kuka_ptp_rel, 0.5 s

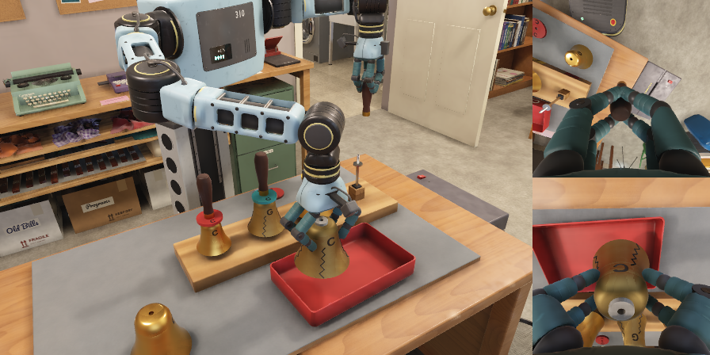R joints 80 34 -88 60 -95 83 -44, 595 -256 124, -1 0 -100, -35 -94 0, 47, tips 19 -32 116, 19 32 116, -19 32 116, -19 -32 117. L joints 90 61 -83 121 -86 96 155, 408 215 250, 0 0 -100, -9 100 0, 0, tips 19 4 130, 19 -5 131, -19 -4 130, -19 5 130. Torso joints 703. Base. Camera 946 -747 599, -61 62 -49, 74 67 -6

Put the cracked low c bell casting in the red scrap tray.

R: PTP_REL {A1 -0.31, A2 0.17, A3 -0.03, A4 -0.21, A5 -0.05, A6 -0.35, A7 -0.37}
R: GRIP(32.5)
L: PTP_REL {A1 -0.03, A2 -0.06, A3 -0.02, A4 -0.05, A5 -0.05, A6 -0.02, A7 0.00}
